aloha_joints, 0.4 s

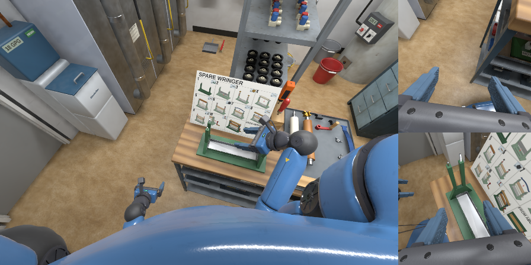R joints 35 -12 142 -131 109 -59, 386 -237 1096, 53 49 -69, 73 -68 8, 68. L joints 3 -36 108 18 -32 148, 335 193 822, 66 -13 -74, -27 -96 -7, 94. Torso joints 773. Base. Camera 98 -11 1682, 50 -8 -86, -16 -99 0
[0.055, -0.629, 1.886, 0.313, -0.558, 2.579, 1.00, 0.613, -0.209, 2.479, -2.293, 1.903, -1.025, 0.73, 0.773, 0.000, 0.000, 0.000]

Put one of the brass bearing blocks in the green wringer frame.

[0.054, -0.629, 1.886, 0.311, -0.558, 2.581, 1.00, 0.893, -0.159, 2.460, -2.270, 1.865, -1.004, 0.73, 0.773, 0.000, 0.000, 0.000]
